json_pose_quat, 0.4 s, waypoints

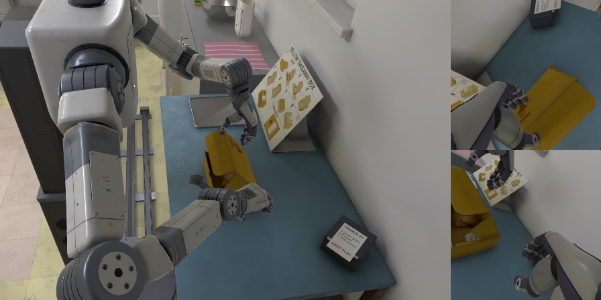R 420 -228 983, 21 15 -97, 78 57 26, 39, tips 15 20 125, 21 74 125, 4 74 125, -12 75 122, -28 77 109. L 417 42 1021, -42 7 -91, -89 14 42, 61, tips 15 -9 124, 21 -85 125, 4 -85 125, -12 -86 122, -27 -88 109. Base. Camera 196 -828 1761, 17 73 -67, 99 -15 8
{"right": {"position": [0.420, -0.228, 0.983], "rotation": [0.057, 0.447, 0.885, 0.116], "gripper": 0.039, "thumb": [0.015, 0.020, 0.125], "index": [0.021, 0.074, 0.125], "middle": [0.004, 0.074, 0.125], "ring": [-0.012, 0.075, 0.122], "little": [-0.028, 0.077, 0.109]}, "left": {"position": [0.417, 0.042, 1.021], "rotation": [0.140, 0.633, -0.743, -0.164], "gripper": 0.061, "thumb": [0.015, -0.009, 0.124], "index": [0.021, -0.085, 0.125], "middle": [0.004, -0.085, 0.125], "ring": [-0.012, -0.086, 0.122], "little": [-0.027, -0.088, 0.109]}, "base": [0.000, 0.000, 0.000]}

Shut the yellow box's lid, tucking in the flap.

{"left": {"position": [0.405, 0.043, 0.988], "thumb": [0.015, -0.010, 0.124], "middle": [0.004, -0.084, 0.125], "ring": [-0.012, -0.085, 0.122], "little": [-0.027, -0.087, 0.109]}}
